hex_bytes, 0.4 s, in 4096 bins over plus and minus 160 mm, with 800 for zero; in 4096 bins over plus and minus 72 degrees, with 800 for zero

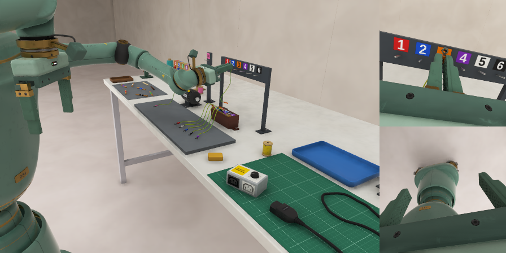R -278 200 536, 0 100 0, -10 0 -99, 110. L 149 205 1096, 87 -19 46, 47 0 -88, 4. Base. Camera 416, 0 38 92, 100 0 0

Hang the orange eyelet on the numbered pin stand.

8008008008008008000006B78227F37FE671811FF6800800800
